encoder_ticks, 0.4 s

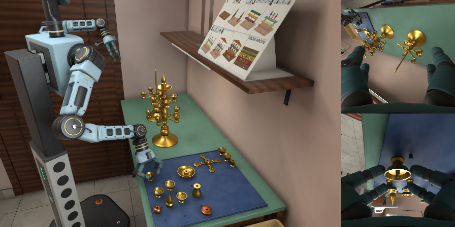R joints -48 19 14 115 -7 -75 14, 159 -472 30, -7 -50 -87, 99 -14 0, 36, tips 19 -27 111, 19 26 111, -19 25 111, -19 -25 111. L joints 116 66 -111 102 132 -72 -95, 460 200 420, -2 -59 -81, 56 66 -50, 112, tips 19 66 131, 19 -66 131, -19 -66 131, -19 66 131. Torso joints 850. Base. Camera -369 -1130 782, 63 63 -45, 71 -71 -1
1499,2264,2206,3362,1971,1194,2204,36,19,-27,111,19,26,111,-19,25,111,-19,-25,111,3368,2805,787,3211,3550,1225,967,112,19,66,131,19,-66,131,-19,-66,131,-19,66,131,850,0,0,2048

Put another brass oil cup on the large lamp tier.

1512,2272,2211,3313,1980,1231,2201,38,19,-27,111,19,27,111,-19,27,111,-19,-27,111,3368,2804,787,3211,3550,1225,967,112,19,66,131,19,-66,131,-19,-66,131,-19,66,131,850,0,0,2048
